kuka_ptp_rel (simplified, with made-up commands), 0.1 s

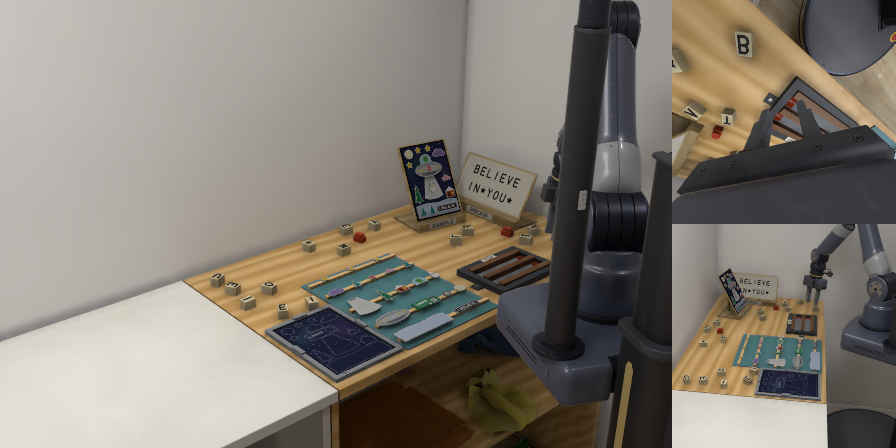R joints 17 35 106 12 41 -106, 423 -82 86, 3 13 -99, -98 17 0, 37. Torso joints 516. Base. Camera -1140 778 844, 90 -20 -39, -22 -98 -1

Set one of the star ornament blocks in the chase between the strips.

PTP_REL {A1 0.34, A2 1.19, A3 -2.47, A4 -1.50, A5 0.98, A6 9.88}
